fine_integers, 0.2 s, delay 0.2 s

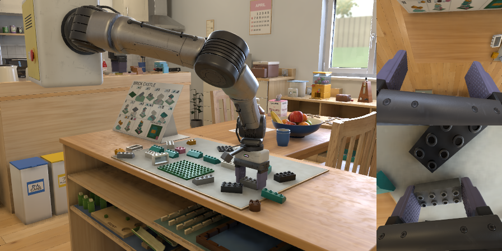R 456 -401 25, 0 0 -100, -25 97 0, 66. L 372 525 334, 0 0 -100, 0 -100 0, 94. Base. Camera -235 -1213 413, 49 85 -20, 87 -50 -1
45587,-40086,2478,4029,-31151,7,6560,37234,52537,33362,-31412,-1,-8,9400,0,0,0

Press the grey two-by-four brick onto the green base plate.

45651,-40003,3216,4038,-31149,15,5000,37235,52533,33363,-31414,0,-8,9400,3,12,-2
